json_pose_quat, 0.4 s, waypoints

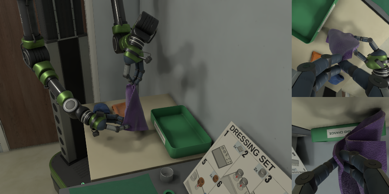R 536 -66 927, 52 82 -26, -84 53 0, 0, tips 0 -9 147, 12 6 148, -12 6 148. L 518 -3 1112, 0 0 -100, 8 -100 0, 0, tips 0 8 145, 12 -6 146, -12 -5 146. Base. Camera 1216 -578 1564, -63 59 -50, 67 74 2
{"right": {"position": [0.536, -0.066, 0.927], "rotation": [0.533, -0.383, 0.695, 0.293], "gripper": 0.000, "thumb": [0.000, -0.009, 0.147], "index": [0.012, 0.006, 0.148], "middle": [-0.012, 0.006, 0.148]}, "left": {"position": [0.518, -0.003, 1.112], "rotation": [0.001, 0.999, 0.042, 0.000], "gripper": 0.000, "thumb": [0.000, 0.008, 0.145], "index": [0.012, -0.006, 0.146], "middle": [-0.012, -0.005, 0.146]}, "base": [0.000, 0.000, 0.000]}

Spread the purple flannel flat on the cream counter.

{"right": {"position": [0.540, -0.064, 0.931], "rotation": [0.528, -0.410, 0.686, 0.289], "thumb": [0.000, 0.021, 0.130], "index": [0.012, -0.016, 0.136], "middle": [-0.012, -0.015, 0.137]}, "left": {"position": [0.518, -0.001, 1.111], "thumb": [0.000, -0.015, 0.132], "index": [0.012, 0.011, 0.138], "middle": [-0.012, 0.012, 0.137]}}
